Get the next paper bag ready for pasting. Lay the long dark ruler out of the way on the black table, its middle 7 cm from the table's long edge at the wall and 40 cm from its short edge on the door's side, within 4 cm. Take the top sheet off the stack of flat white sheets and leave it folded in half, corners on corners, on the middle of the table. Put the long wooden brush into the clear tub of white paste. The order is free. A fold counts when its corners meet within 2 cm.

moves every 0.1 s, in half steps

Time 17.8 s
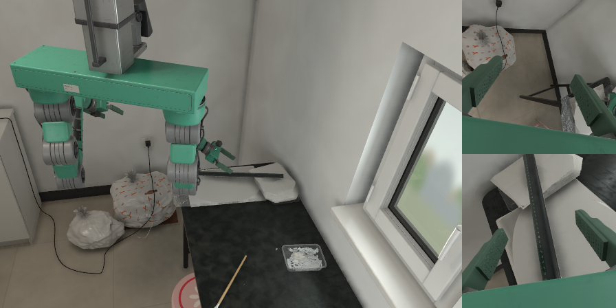C537 R528795619585553490489500401104e475751531 L372751653544568559590461478104e360753533

R543548497500500500460
R536546495500500500460
R524536497501498501462
R517534498
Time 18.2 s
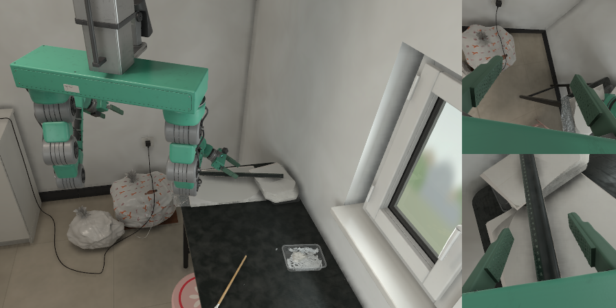C537 R536804618584553491489500401078e476752532 L372751653544567559590461478104e360753533

R513530499500500500500
R507518499
R503506500
hold
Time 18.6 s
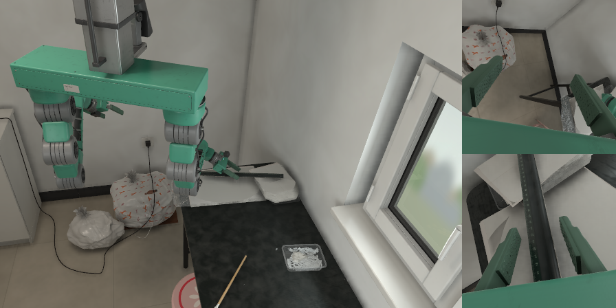C537 R538808618584553491489500401058e477752533 L372751653544567559590461478104e360753533

R500500500500500500463
hold
hold
hold
hold
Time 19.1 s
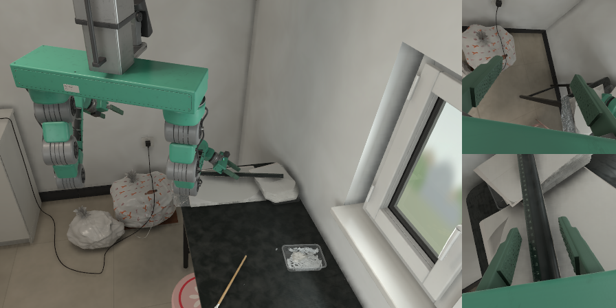C537 R538808618584553491489500401052e477752533 L372751653544568559590461478104e360753533

hold
hold
hold
hold
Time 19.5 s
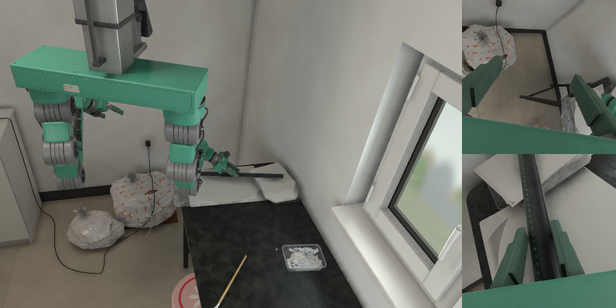C537 R538808618584553491489500401033e477752533 L372751653544568559590461478104e360753533

hold
hold
hold
R500498500
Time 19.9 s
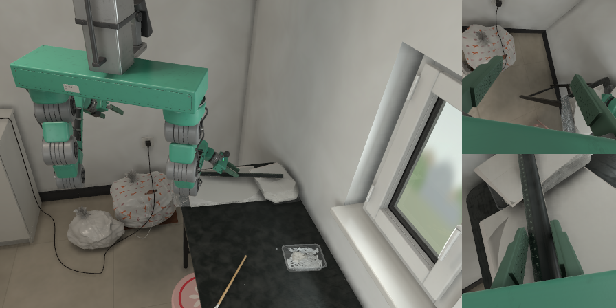C537 R538808618584553491489500401033e477752533 L372751653544568559590461478104e360753533

R500484500
R500468500
R500452500
R500446500
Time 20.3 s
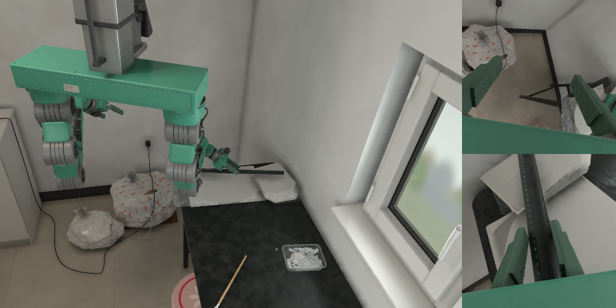C537 R538801618584553491489500401033e477752531 L372751653544568559590461478104e360753533

R500450500
R501464501
R500480500
hold
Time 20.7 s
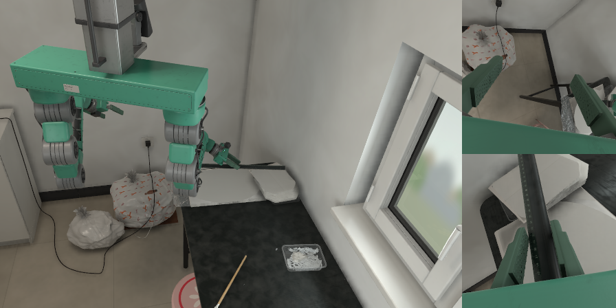C537 R538794618584553491489500401033e476751530 L372751653544568559590461478104e360753533

hold
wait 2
R515496487501506501500
R530494470503516500500
R545492451504526502500
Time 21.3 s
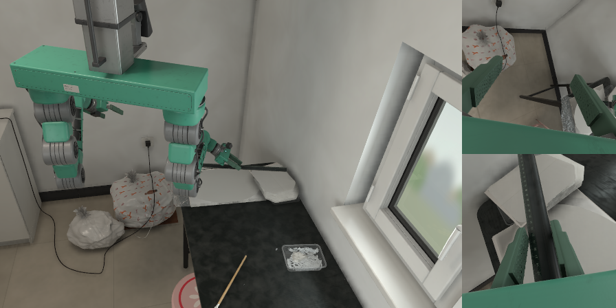C537 R539794616584553488486501401033e477751530 L372751653544568559590461478104e360753533

R554492441505532503500
R562490434507536502500
R565488431507538502500
R566488430507538502500
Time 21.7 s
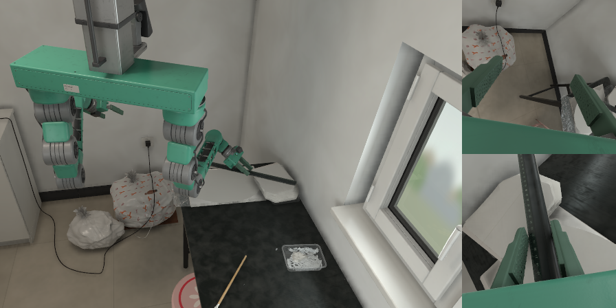C537 R553792602577556469460505409033e479750530 L372751653544568559589461478104e360753533

R565488431507538502500
R562490431507538502500
R562492431507538502500
R560494430505538503500
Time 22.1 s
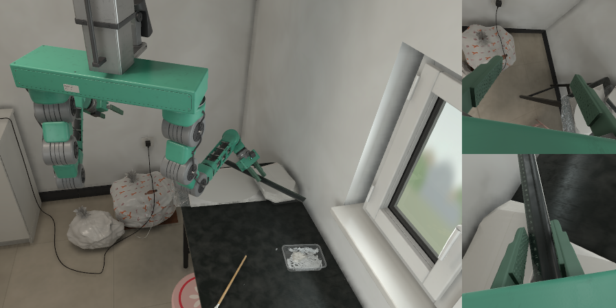C537 R566790587565560453436509424033e483750533 L372751653544567559589461478104e360753533

R559494431505538503500
R560494430507534502500
R563496427507530499500
R569498424504522496500
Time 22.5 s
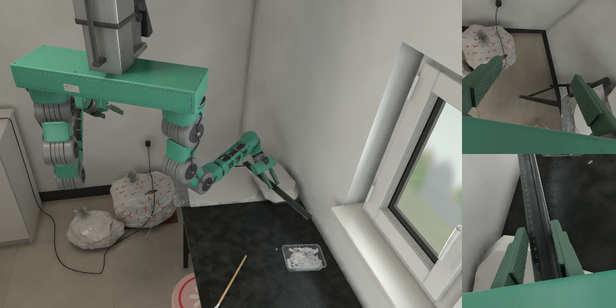C537 R579789572550563441419511443033e489748535 L372751653544567559589461478104e360753533

R574498420503516495500
R574500420503512492500
R574502418503512492500
R574504418503512492500
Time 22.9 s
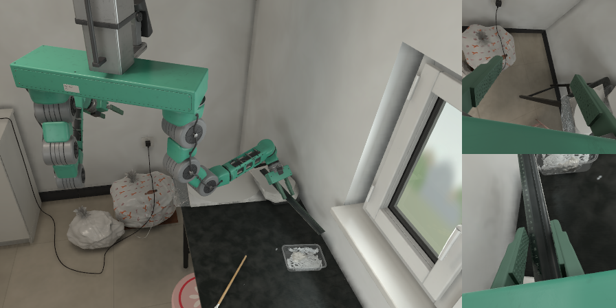C537 R595789555546563437413516453033e493748534 L372751653544568559589461478104e360753533

R575504419503512492500
R574504420503512492500
R571506420503512495500
R563516430503510495500
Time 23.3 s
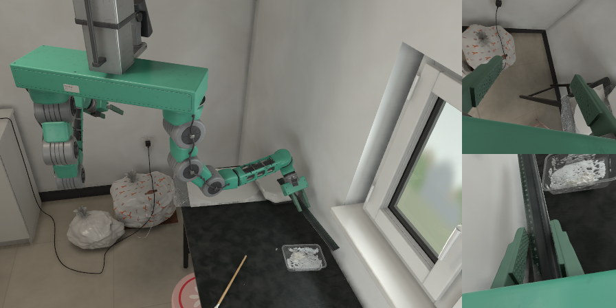C537 R608790540543562435411521461033e501747533 L372751653544567559589461478104e360753533

R553526442503508495500
R538542458
R527552473
R518554484
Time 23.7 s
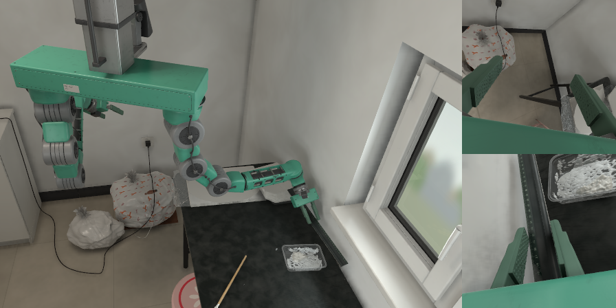C537 R618797528541562433409524466033e507746532 L372751653544568559589461478104e360753533

R513544491
R507524496
R503508500
hold
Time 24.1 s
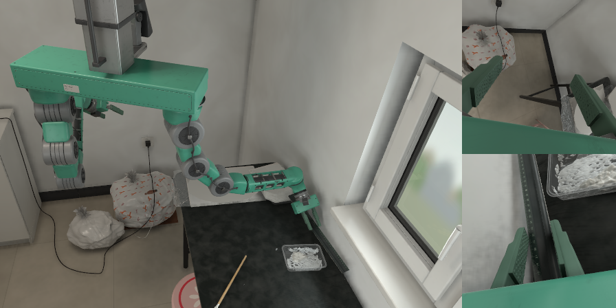C537 R621804526542562434409524465033e509746533 L372751653544568559590461478104e360753533

hold
R503512500
R504526499
R504534499
